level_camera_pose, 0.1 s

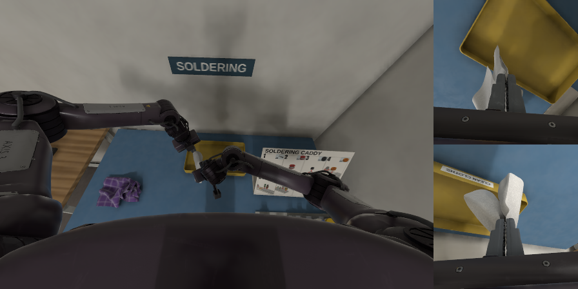R -63 629 253, -26 89 36, -88 -7 -46, 2. L -119 628 368, 16 98 10, 87 -19 45, 2. Base. Head 0 57. Camera 845, 0 84 54, 100 0 0
R484657313474589536412493454002 L470657342516598510587481545002 B500500500 E500500

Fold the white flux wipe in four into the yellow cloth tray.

R485657315474590536413494452003 L471657343517598511586480547000
